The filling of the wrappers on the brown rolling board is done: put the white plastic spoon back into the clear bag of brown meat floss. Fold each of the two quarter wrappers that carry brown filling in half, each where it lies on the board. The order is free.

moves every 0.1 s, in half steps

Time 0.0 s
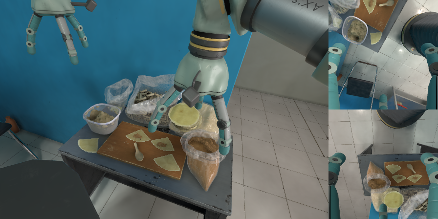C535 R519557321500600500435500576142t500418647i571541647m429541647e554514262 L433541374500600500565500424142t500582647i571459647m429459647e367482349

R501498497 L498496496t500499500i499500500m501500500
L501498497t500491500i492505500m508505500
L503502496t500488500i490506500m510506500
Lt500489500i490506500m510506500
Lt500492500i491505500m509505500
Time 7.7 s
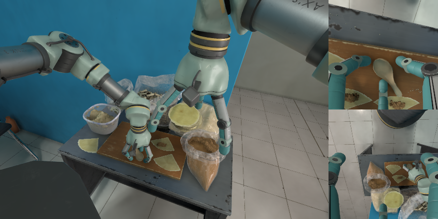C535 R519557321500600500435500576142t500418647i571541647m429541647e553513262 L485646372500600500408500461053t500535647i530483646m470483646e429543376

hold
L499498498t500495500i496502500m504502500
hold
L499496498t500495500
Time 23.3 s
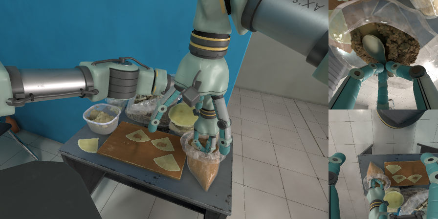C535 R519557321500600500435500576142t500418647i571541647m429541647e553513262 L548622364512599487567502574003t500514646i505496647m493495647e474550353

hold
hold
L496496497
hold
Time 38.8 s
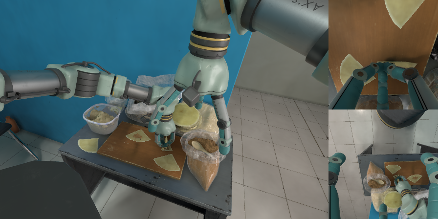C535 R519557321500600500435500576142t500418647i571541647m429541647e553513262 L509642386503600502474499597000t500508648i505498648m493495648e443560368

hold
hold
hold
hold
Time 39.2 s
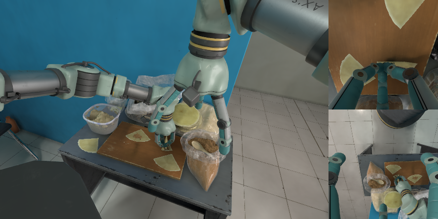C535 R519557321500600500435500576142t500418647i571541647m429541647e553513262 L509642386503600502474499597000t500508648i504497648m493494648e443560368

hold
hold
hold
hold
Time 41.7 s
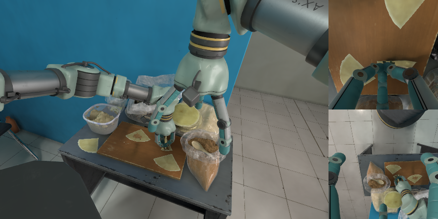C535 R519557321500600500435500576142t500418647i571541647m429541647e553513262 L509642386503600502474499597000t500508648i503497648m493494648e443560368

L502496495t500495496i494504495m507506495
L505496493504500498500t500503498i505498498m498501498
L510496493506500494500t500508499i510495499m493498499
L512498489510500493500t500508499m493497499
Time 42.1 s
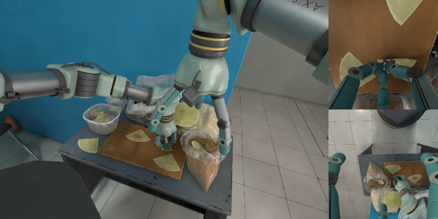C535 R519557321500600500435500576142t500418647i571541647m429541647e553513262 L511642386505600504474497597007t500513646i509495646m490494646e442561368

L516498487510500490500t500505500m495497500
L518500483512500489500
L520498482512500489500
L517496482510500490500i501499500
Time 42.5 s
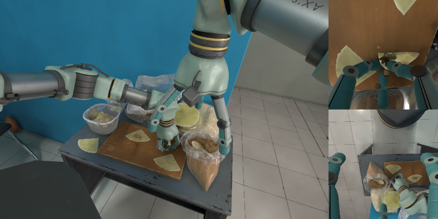C535 R519557321500600500435500576142t500418647i571541647m429541647e553513262 L514642384510599511474492596016t500516646i513493647m486492646e441562368

L514492484
L507482487503502496500
L498472492500504500500
L472462503497504504500
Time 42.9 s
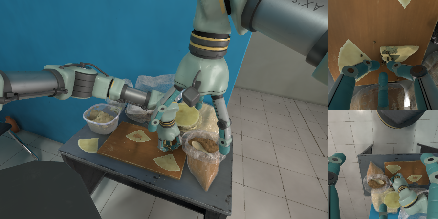C535 R519557321500600500435500576142t500418647i571541647m429541647e553513262 L515639382513598513475490596016t500516646i514492647m486492646e440561369

L444460514493500508500
L413468528490494510500
L396482535488492511500
L386490541488490511500
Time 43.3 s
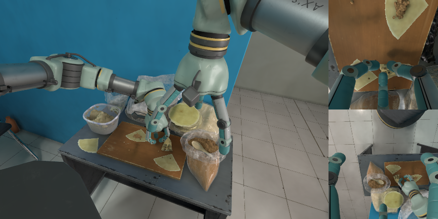C535 R519557321500600500435500576142t500418647i571541647m429541647e553513262 L502635386508599508473494596016t500516646i514492647m486492646e430557373

L383494540488488511500
L383494540488488511500
L385496539488488511500
L393504537490490510500
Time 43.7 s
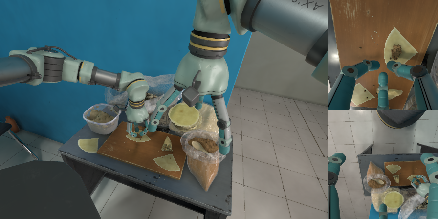C535 R519557321500600500435500576142t500418647i571541647m429541647e553513262 L478634395500600500465500594016t500516646i514492647m486492646e415554375

L409514533491490509500
L442522519494494506500
L472524508
L493518499
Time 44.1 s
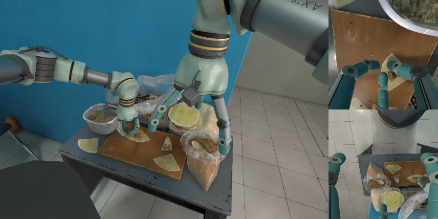C535 R519557321500600500435500576142t500418647i571541647m429541647e553514262 L468639398497600496462503592016t500516646i514492647m486492646e409554375

hold
hold
hold
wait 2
L502496499
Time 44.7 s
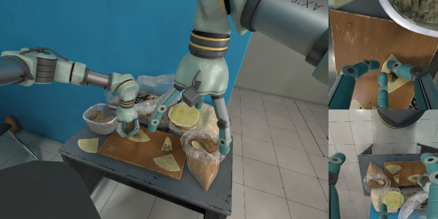C535 R519557321500600500435500576142t500418647i571541647m429541647e553514262 L468640398497600496462502593016t500516646i514492647m486492646e409555375

L504496498
hold
hold
L499496498
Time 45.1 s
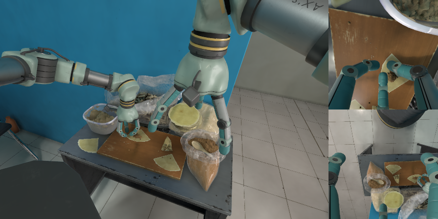C535 R519557321500600500435500576142t500418647i571541647m429541647e553514262 L468640398497600496462502593016t500516646i514492647m486492646e409555375

hold
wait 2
L499502498t500506500i505497500m495497500
L498508496
L500514496
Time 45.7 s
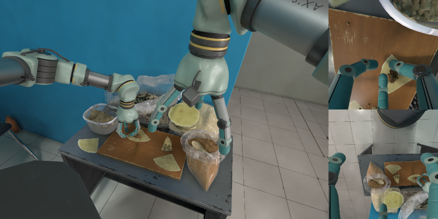C535 R519557321500600500435500576142t500418647i571541647m429541647e553514262 L468640398497600496462502593024t500520646i517490647m483490646e409555375

L500516496
L498516496
L498516496
L498516496
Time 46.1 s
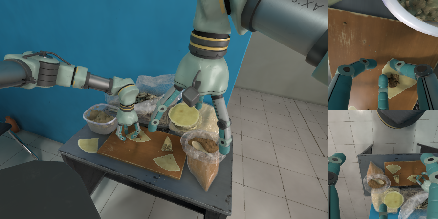C535 R519557321500600500435500576142t500418647i571541647m429541647e553514262 L468644398497600496462502592028t500522646i519489647m481489646e410557374

L501514497
hold
hold
hold
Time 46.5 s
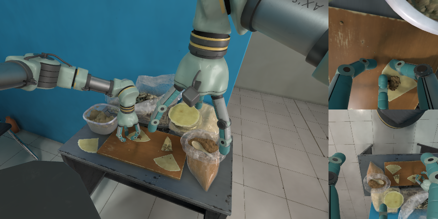C535 R519557321500600500435500576142t500418647i571541647m429541647e553514262 L468646398497600496462502593027t500522646i519489647m482489646e411558374

hold
Lt500500501m499500501
Lt500498501i497502500m502501501
Lt500496500i496503500m503502500
L498500496t500495500i496503500m504503500
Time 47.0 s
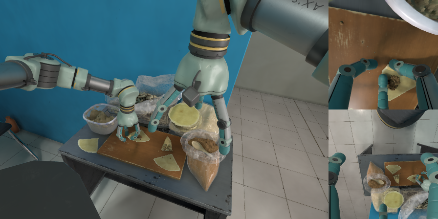C535 R519557321500600500435500576142t500418647i571541647m429541647e553514262 L468646398497600496462502593024t500520647i517490647m483490647e411558374

Lt500494500i495503500m504503500
Lt500495500i495502500m504503500
Lt500495500i495502500m504503500
Lt500495500i495503500m504503500
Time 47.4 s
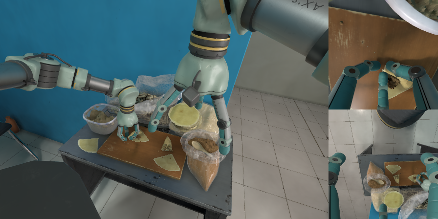C535 R519557321500600500435500576142t500418647i571541647m429541647e553514262 L468646398497600496462502593012t500514647i512493647m487493647e411558374

Lt500495500i495503500m504502500
Lt500495500i495503500m504502500
Lt500495500i495503499m504502500
Lt500495500i495503499m504502500
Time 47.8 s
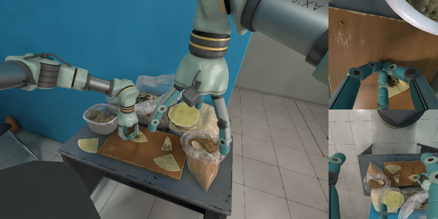C535 R519557321500600500435500576142t500418647i571541647m429541647e553514262 L468646398497600496462502593002t500508647i507496647m491495647e411558374

Lt500494500i494504499m505503500
Lt500499499
Lt500496498i496503498m503503498
Lt500491496i491506494m509505495
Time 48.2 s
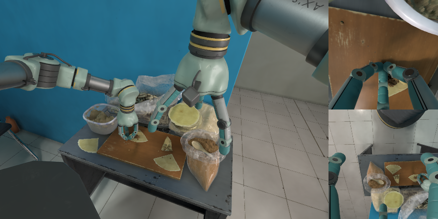C535 R519557321500600500435500576142t500418647i571541647m429541647e553514262 L468646398497600496462502593001t500509648i506496649m492495648e411558374

Lt500487494i487508491m513507492
Lt500487494i486508491m514508492
hold
hold
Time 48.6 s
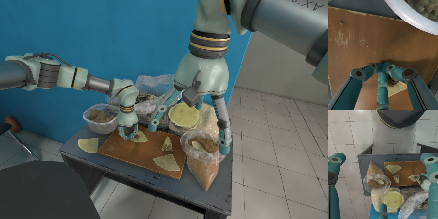C535 R519557321500600500435500576142t500418647i571541647m429541647e553514262 L468646398497600496462502593000t500507648i505496648m492495648e411558374

hold
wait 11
L498494496502500499500
L498484496505500497500
L504474498507500496500
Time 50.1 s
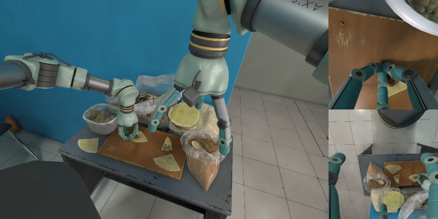C535 R519557321500600500435500576142t500418647i571541647m429541647e553514262 L468645398498600497462502593000t500507648i505496648m492494648e409558374

L508466498506500494500
L515466499
L521470498
L529476496
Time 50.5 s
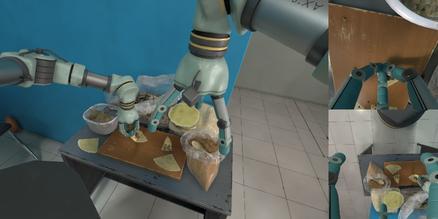C535 R519557321500600500435500576142t500418647i571541647m429541647e553513262 L470640398500600500462500592000t500507648i505496648m492494648e409555374

L531484495
L531492495500496500500
L532496492500492500500
L530504493502486499500
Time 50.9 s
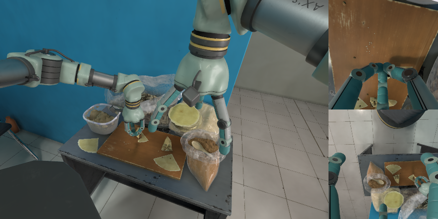C535 R519557321500600500435500576142t500418647i571541647m429541647e553514262 L476639398500600500460500592000t500507648i505496648m492494648e413556375

L529510491504482498500
L520514491505478497500
L511514492505480497500
L506508494504486498500
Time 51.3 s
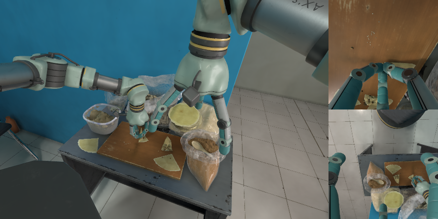C535 R519557321500600500435500576142t500418647i571541647m429541647e553513262 L480641397501600502450499587000t500507648i505496648m492494648e416558374

hold
hold
hold
hold
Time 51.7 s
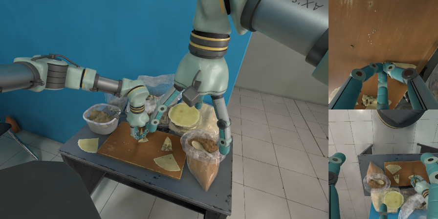C535 R519557321500600500435500576142t500418647i571541647m429541647e553513262 L481642397502600503447498585000t500507648i505496648m492494648e417559374

hold
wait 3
L501496497502500499500t500493496i492506494m509507494
L504498495504500498500t500503498i502500497m500501497
L511498494507500496500t500510499i510495499m493497499
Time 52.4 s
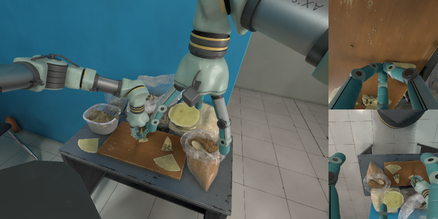C535 R519557321500600500435500576142t500418647i571541647m429541647e553513262 L481642397502600504447498585000t500508647i505497647m492495647e417559374

L516498492511500494500t500511499i511494500m492496499
L519498490514500492500
L521498489514500492500
L524498489514500492500t500501500
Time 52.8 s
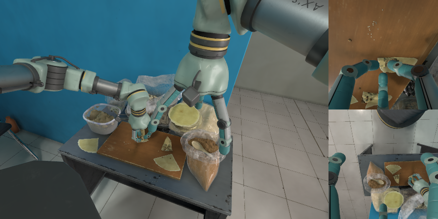C535 R519557321500600500435500576142t500418647i571541647m429541647e553513262 L485642396506599511446494584019t500518646i515491647m485491646e416560373

L521496489511500494500
L518492488509500495500
L510482490504502498500
L502468490500504500500
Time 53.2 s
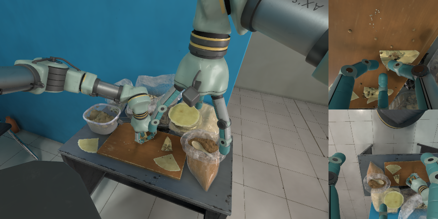C535 R519557321500600500435500576142t500418647i571541647m429541647e553514262 L488641394509598517447491584021t500519647i516491647m484491646e417560373

L491446487495504503500
L482426478492504506500
L474408469489504508500
L468400461485502510500
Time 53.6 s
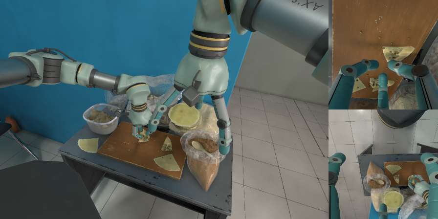C535 R519557321500600500435500576142t500418647i571541647m429541647e553513262 L486630391507599512449493586021t500519647i516491647m484491646e414554375

L468402458482500509500
L469410460482500509500
L477430469488500507500
L484450479491500505500
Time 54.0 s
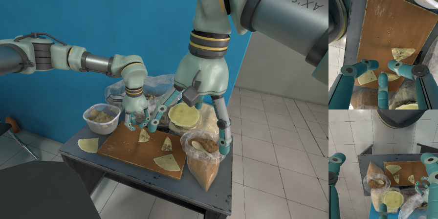C535 R519557321500600500435500576142t500418647i571541647m429541647e553513262 L480614384501600502449499586021t500519647i516491647m484491646e409545377

L492474489
L496488493
hold
hold
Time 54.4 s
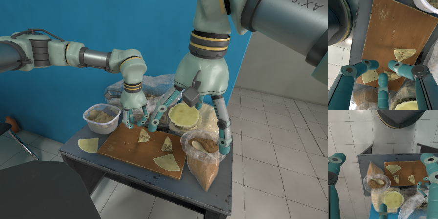C535 R519557321500600500435500576142t500418647i571541647m429541647e553514262 L479611382500600500449500586021t500519647i516491647m484491646e409543377

hold
hold
hold
hold
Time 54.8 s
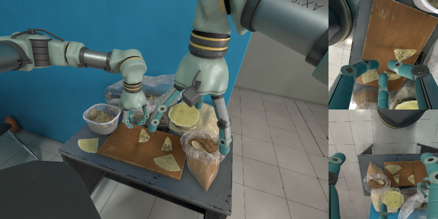C535 R519557321500600500435500576142t500418647i571541647m429541647e553514262 L479611382500600500449500586021t500519647i516491647m484491646e409543377

hold
hold
hold
hold
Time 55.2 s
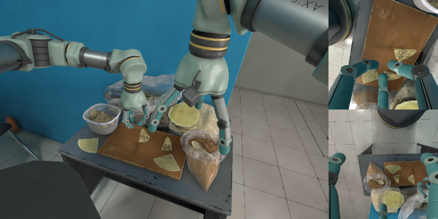C535 R519557321500600500435500576142t500418647i571541647m429541647e553514262 L479611382500600500449500586021t500519647i516491647m484491646e409543377

done
